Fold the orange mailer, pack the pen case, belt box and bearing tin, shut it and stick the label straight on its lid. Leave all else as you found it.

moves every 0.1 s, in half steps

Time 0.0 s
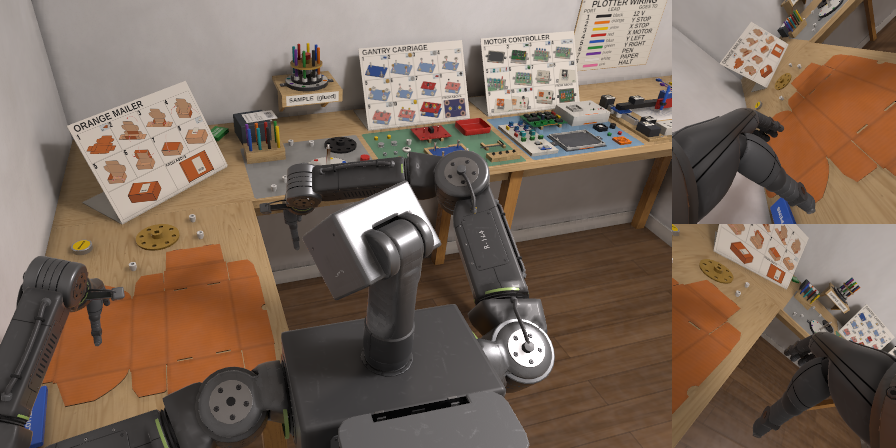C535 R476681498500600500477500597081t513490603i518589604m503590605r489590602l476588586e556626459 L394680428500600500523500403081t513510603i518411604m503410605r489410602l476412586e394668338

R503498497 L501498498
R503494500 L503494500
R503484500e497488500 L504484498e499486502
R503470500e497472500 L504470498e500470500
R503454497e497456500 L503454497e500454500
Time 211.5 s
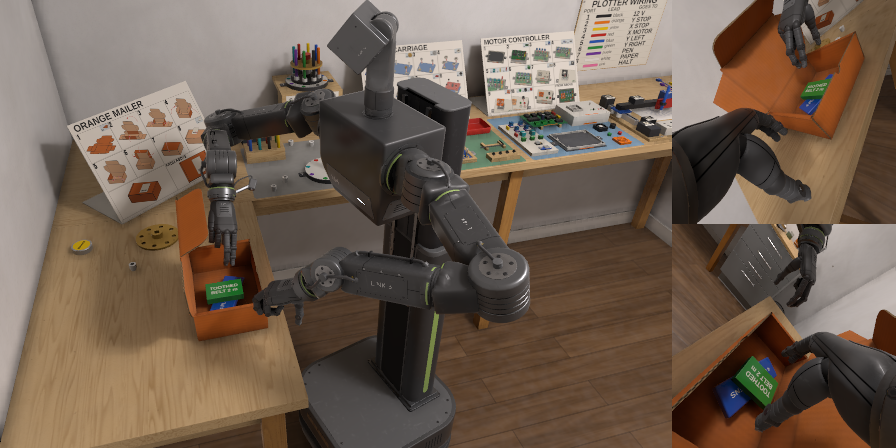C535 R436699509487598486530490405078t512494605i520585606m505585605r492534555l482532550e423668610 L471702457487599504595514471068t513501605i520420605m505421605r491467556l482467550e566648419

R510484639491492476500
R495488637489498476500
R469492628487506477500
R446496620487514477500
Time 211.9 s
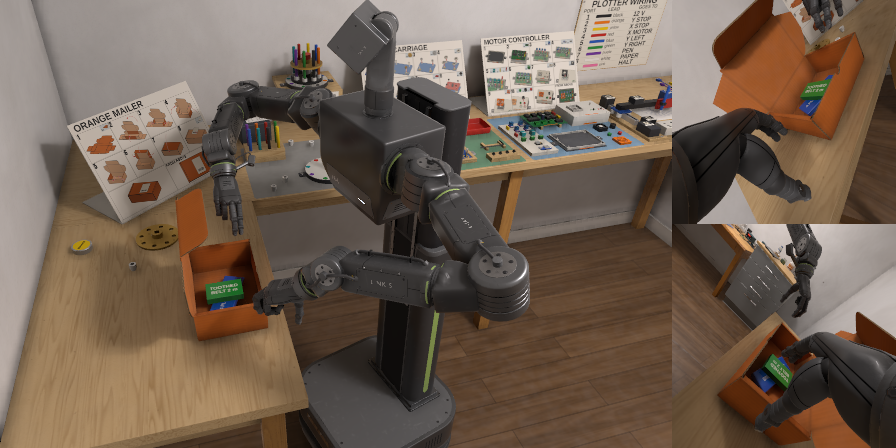C535 R437697532501598479530479407078t512494605i520585606m505585605r492534555l482532550e437657636 L471702457487599504595514471068t513501605i520420605m505421605r491467556l482467550e566648419

R426502608487522479500
R413504595487526483500
R405508580488530487500
R402510571488532489500
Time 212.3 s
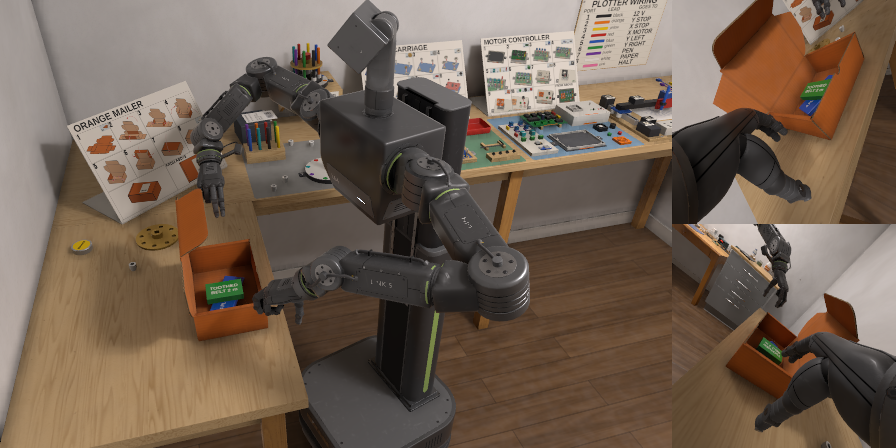C535 R423697548509595470514469406078t512494605i520585606m505585605r492534555l482532550e448646646 L471702457487599504595514471068t513501605i520420605m505421605r491467556l482467550e566648419

R398510564491536490500
R397510560491540492500
R396512552494544493500
R397512545496546495500
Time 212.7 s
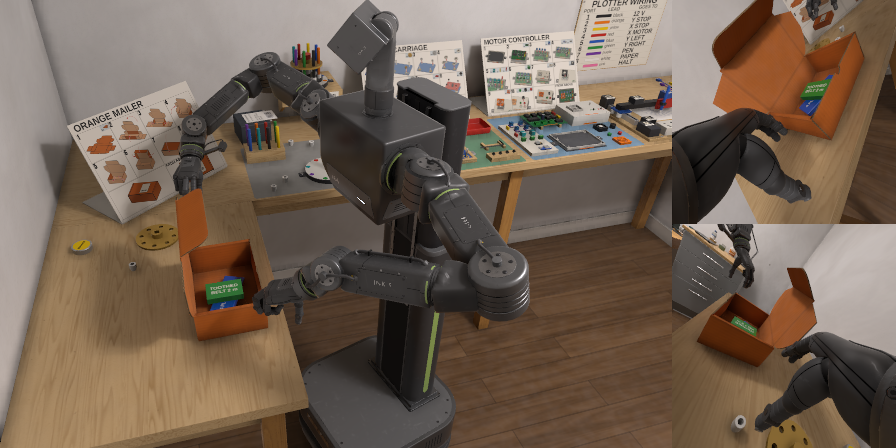C535 R405699559506593463491464407078t512494605i520585606m505585605r492534555l482532550e450644648 L471702457487599504595514471068t513501605i520420605m505421605r491467556l482467550e566648419

R399514539501548496500
R401512534503548495500
R404512527503548497500
R405512518503548497500
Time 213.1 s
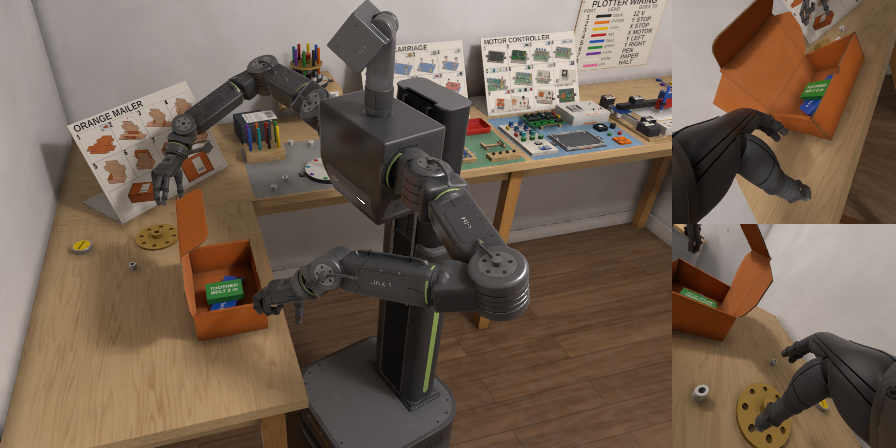C535 R387701565499593463465465413078t512494605i520585606m505585605r492534555l482532550e448646646 L471702457487599504595514471068t513501605i520420605m505421605r491467556l482467550e566648419

R407512509505548496500
R406514501507548496500
R407514494509548495500
R406514486511548495500
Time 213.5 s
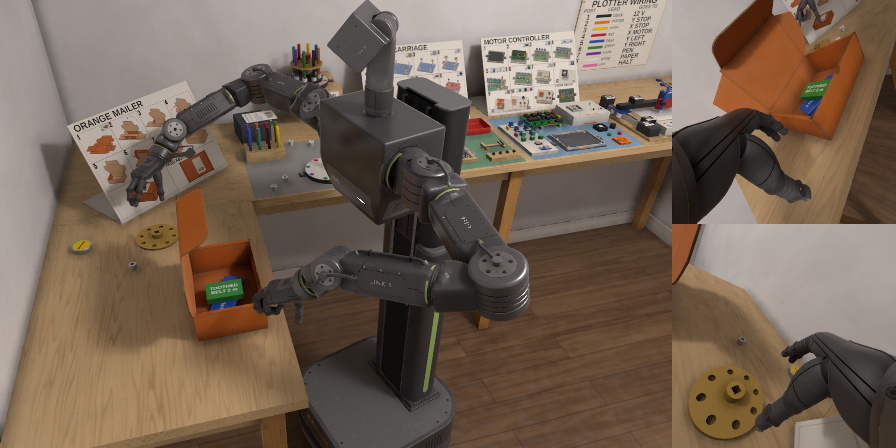C535 R370704566493594468441470425078t512494605i520585606m505585605r492534555l482532550e443652642 L471702457487599504595514471068t513501605i520420605m505421605r491467556l482467550e566648419

R406514472513548494500e446538445
R404516458513546496500
R402516446515546495500
R404516437517546495500
